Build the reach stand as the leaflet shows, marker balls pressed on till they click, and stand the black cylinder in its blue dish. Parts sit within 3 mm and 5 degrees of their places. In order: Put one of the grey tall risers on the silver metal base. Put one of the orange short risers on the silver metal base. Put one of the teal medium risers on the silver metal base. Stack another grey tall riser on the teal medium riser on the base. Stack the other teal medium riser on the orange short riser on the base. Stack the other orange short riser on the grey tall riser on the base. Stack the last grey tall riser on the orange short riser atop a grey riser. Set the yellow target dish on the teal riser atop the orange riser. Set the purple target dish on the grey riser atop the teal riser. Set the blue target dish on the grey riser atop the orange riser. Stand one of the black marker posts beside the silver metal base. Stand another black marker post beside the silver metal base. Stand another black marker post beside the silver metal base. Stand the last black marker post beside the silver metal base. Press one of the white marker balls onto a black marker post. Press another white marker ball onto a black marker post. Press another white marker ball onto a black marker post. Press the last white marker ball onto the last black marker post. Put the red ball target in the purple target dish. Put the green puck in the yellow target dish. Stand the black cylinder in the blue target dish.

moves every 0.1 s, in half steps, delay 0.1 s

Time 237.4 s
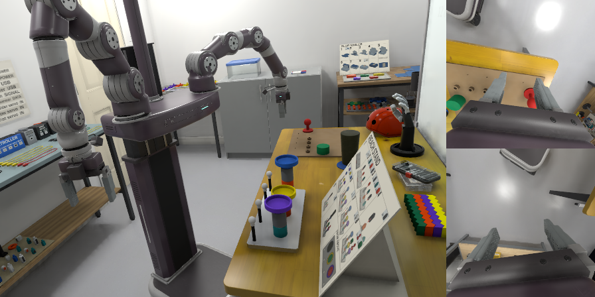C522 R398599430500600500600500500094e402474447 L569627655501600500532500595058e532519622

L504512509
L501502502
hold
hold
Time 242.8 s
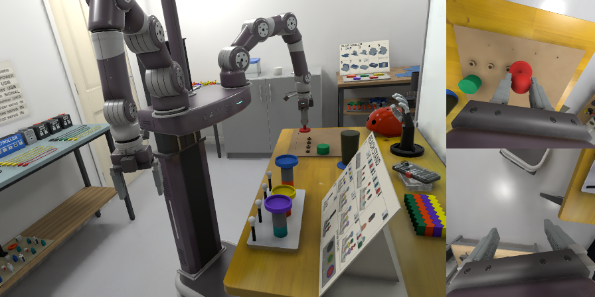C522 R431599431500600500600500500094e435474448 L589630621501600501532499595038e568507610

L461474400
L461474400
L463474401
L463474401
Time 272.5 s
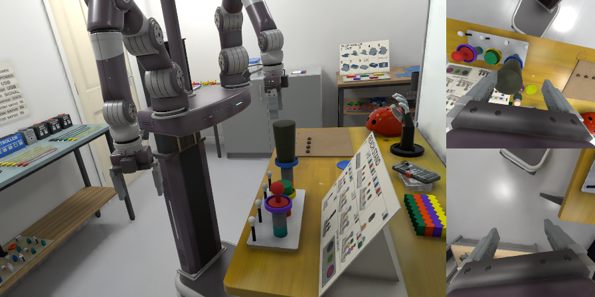C522 R431600431500600500600500500094e435474448 L534575501501600499532500595094e518467544

L463498581e481470545
Re499500498 L473498561e488476528
L483500539e494484515
Re499500502 L492500521e496494505
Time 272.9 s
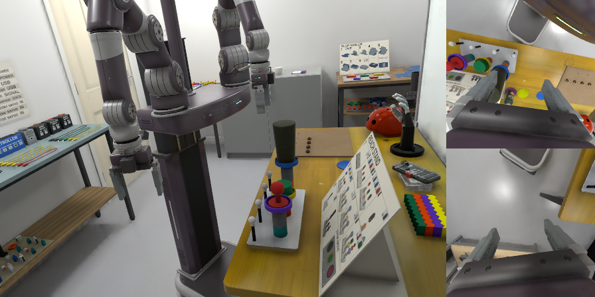C522 R430600431500600500600500500094e435474447 L527574516501600499532500595094e513460554

L498500508
hold
hold
hold
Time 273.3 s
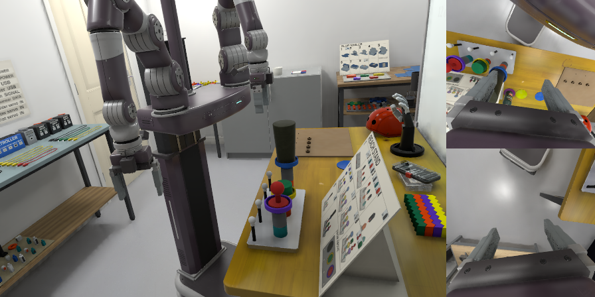C522 R431600431500600500600500500094e435474447 L526575518500600500532500595094e513460555

hold
hold
hold
hold
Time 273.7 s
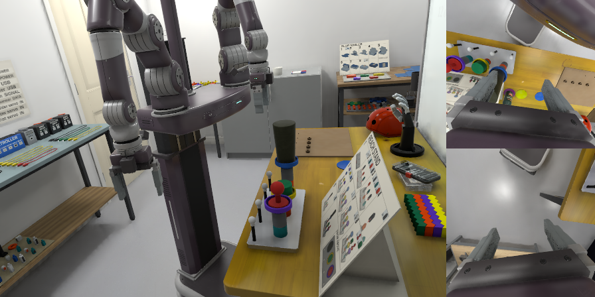C522 R430600431500600500600500500094e435474447 L526575518500600500532500595094e513460555

hold
hold
hold
hold
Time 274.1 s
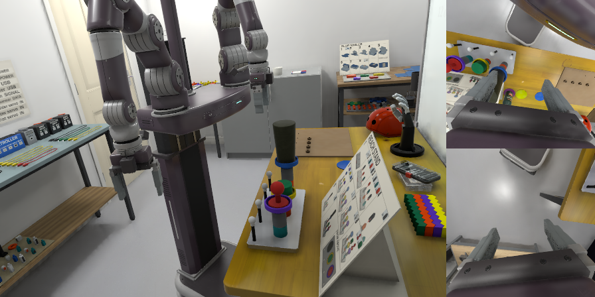C522 R430600431500600500600500500094e435474447 L526575518500600500532500595094e513460555

done
